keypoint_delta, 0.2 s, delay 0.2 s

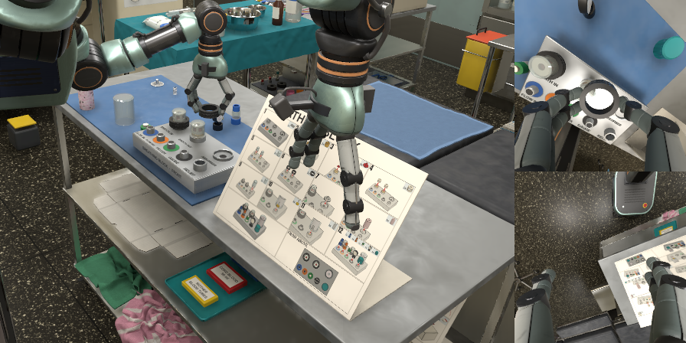R 110 372 604, 0 100 0, -34 0 94, 126, tips 0 -75 146, 12 74 147, -12 74 147. L -90 590 1314, 0 100 0, 96 0 -30, 47, tips 0 32 145, 12 -32 147, -12 -32 147. Base. Camera 736, 3 51 86, 100 -6 0

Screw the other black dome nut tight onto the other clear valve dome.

R500500500 L471515498485501523509500477t500483495i500514497m500514497 B500500500
